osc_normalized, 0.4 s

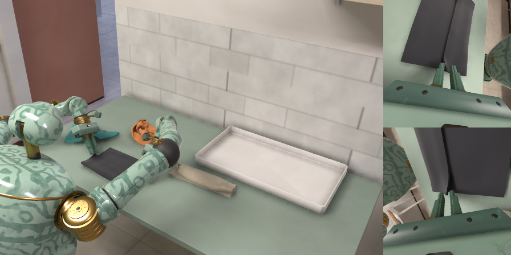R 556 -122 38, -56 5 -83, 83 0 -56, 14. L 555 169 39, -21 -62 -76, -96 -1 28, 15. Base. Camera -374 -944 972, 72 48 -50, 56 -83 2

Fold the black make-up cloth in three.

[0.072, -0.014, 0.081, 0.010, -0.082, -0.007, 0.69, 0.037, 0.062, 0.089, 0.057, -0.020, -0.022, 0.73, 0.000, 0.000, 0.000]
